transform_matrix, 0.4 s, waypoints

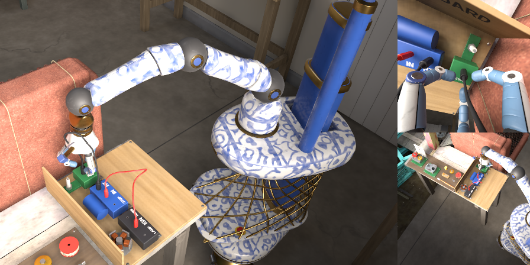R 677 92 795, 5 1 -100, 33 -95 1, 33, tips 0 -24 133, 21 13 133, -21 13 133. Camera 704 959 1787, -29 -66 -70, -95 30 11
matrix: 0.944 0.326 0.051 0.677 0.326 -0.945 0.010 0.092 0.052 0.007 -0.999 0.795; gripper: 0.033; thumb: 0.000 -0.024 0.133; index: 0.021 0.013 0.133; middle: -0.021 0.013 0.133

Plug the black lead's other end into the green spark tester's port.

matrix: 0.944 0.326 0.051 0.671 0.326 -0.945 0.010 0.088 0.052 0.007 -0.999 0.806; thumb: 0.000 -0.025 0.132; index: 0.022 0.012 0.132
